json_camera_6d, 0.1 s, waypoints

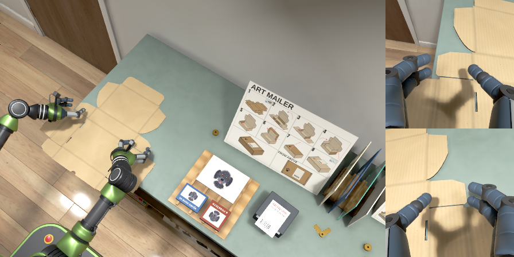R -216 74 1485, 37 -28 89, 83 53 -17, 54, tips 0 -36 145, 12 35 146, -12 34 146. L -493 -93 1566, 47 -23 85, 83 46 -33, 55, tips 0 37 145, 12 -35 146, -12 -35 146. Base. Camera 2207, 0 -44 -90
{"right": {"position": [-0.216, 0.074, 1.485], "rotation": [0.425, -0.796, -0.432, 0.828, 0.535, -0.171], "gripper": 0.054, "thumb": [0.000, -0.036, 0.145], "index": [0.012, 0.035, 0.146], "middle": [-0.012, 0.034, 0.146]}, "left": {"position": [-0.493, -0.093, 1.566], "rotation": [0.315, -0.859, -0.404, 0.827, 0.457, -0.328], "gripper": 0.055, "thumb": [0.000, 0.037, 0.145], "index": [0.012, -0.035, 0.146], "middle": [-0.012, -0.035, 0.146]}, "base": [0.000, 0.000, 0.000]}

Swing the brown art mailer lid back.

{"right": {"position": [-0.211, 0.053, 1.444], "rotation": [0.426, -0.795, -0.432, 0.827, 0.536, -0.171], "gripper": 0.055, "thumb": [0.000, -0.036, 0.145], "index": [0.012, 0.036, 0.146], "middle": [-0.012, 0.035, 0.146]}, "left": {"position": [-0.492, -0.115, 1.528], "rotation": [0.315, -0.859, -0.404, 0.827, 0.457, -0.327], "gripper": 0.055, "thumb": [0.000, 0.036, 0.145], "index": [0.012, -0.036, 0.146], "middle": [-0.012, -0.036, 0.146]}, "base": [0.000, 0.000, 0.000]}
